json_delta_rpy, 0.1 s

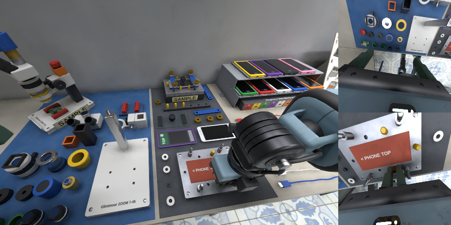R 333 -162 28, 0 1 -100, 11 -99 -1, 10. L 335 300 264, 1 1 -100, 0 -100 -1, 110. Base. Camera 222 -2 415, 71 -2 -71, -3 -100 0

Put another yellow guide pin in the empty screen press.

{"right": {"position": {"x": 0.0, "y": -0.1, "z": -0.7}, "grip": 0.00}}
